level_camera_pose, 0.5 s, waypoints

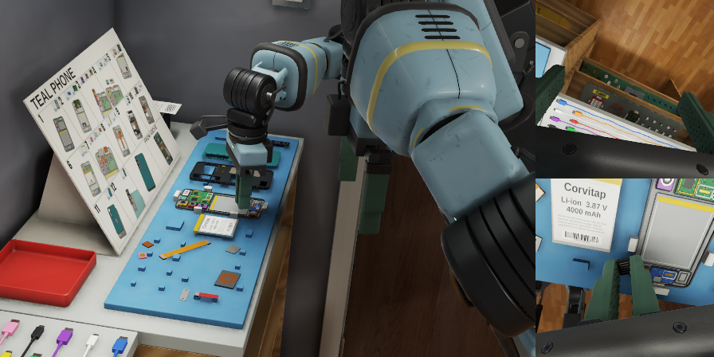R 2 688 1272, 0 100 -1, -26 1 96, 12. L 129 409 784, 0 100 0, 10 0 -99, 110. Base. Camera 744, 3 45 89, 100 -7 0
R501672568500600499474501596012 L532602446500600500510500401110 B500500500

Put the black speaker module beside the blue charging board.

R508675585500600500516500599009
